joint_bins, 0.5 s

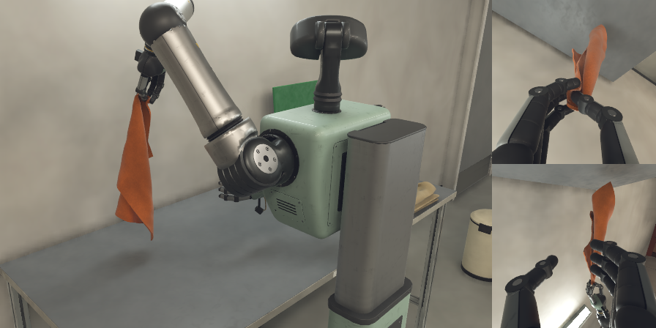R joints 64 61 -123 126 51 -8 -41, 505 -90 197, 75 66 -1, -66 75 0, 51, tips 0 -35 145, 23 33 147, 0 33 147, -23 33 147. L joints 147 15 -123 80 -73 36 87, 625 125 509, 38 0 -93, -40 90 -17, 1, tips 0 4 142, 23 0 143, 0 -14 148, -23 -2 144. Torso joints 746. Base. Camera -600 932 814, 66 -67 -34, -71 -71 2

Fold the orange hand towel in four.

128 128 128 128 128 128 128 102 128 128 128 128 128 128 128 128 128 128 128 128 128 128 128 128 128 128 128 0 128 128 128 128 128 128 128 128 128 128 128 128 128 130 32 129
